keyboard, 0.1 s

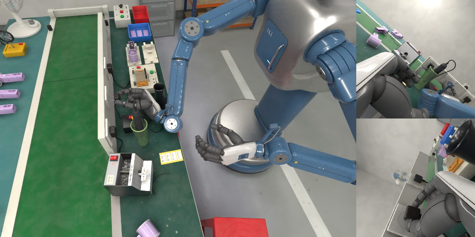R -244 725 598, -98 -19 -9, -11 8 99, 17, tips 23 40 177, 23 90 178, 9 64 89, -14 61 79, -31 60 72. L 143 718 413, -69 21 69, 71 2 70, 70, tips 21 -21 176, 30 -112 178, 5 -112 178, -18 -112 173, -39 -115 155. Camera 848, 3 83 56, 100 -3 0

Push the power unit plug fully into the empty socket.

R> f1 w1 x15 L> x1
